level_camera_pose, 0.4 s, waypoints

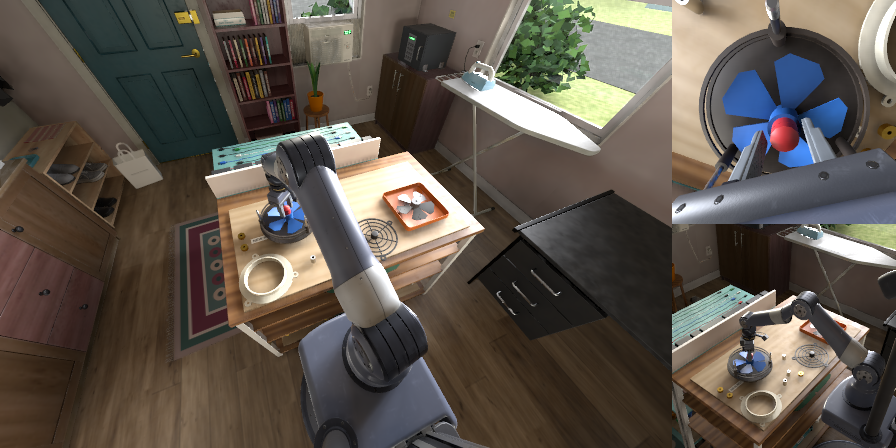R -200 676 603, 0 100 0, -42 0 -91, 47. Base. Head -22 52. Camera 796, 0 79 62, 100 0 0
R450669401500600500458500409047 B500500500 E500500

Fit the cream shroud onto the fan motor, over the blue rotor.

R450653398500600500471500404041 E501499
